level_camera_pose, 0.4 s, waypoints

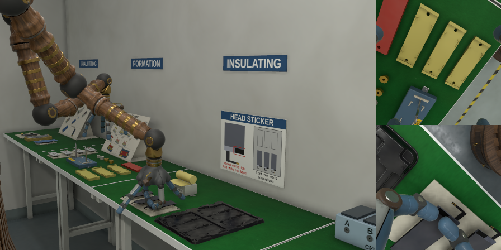R -140 568 1544, -4 100 6, -57 -7 82, 7, tips 0 -13 163, 146 0 157, 0 14 163, -143 0 160. L -445 370 2139, 0 100 0, 34 0 -94, 195, tips 0 110 179, 110 0 179, 0 -110 179, -110 0 179. Camera 591, 0 15 99, 100 0 0
R465642636496600506443493582007t500500500i500500500m500500500r500500500 L389592785500600500534500406195t500500500i500500500m500500500r500500500

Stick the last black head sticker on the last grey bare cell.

R466642636496600506443492582008i499500500r496500496
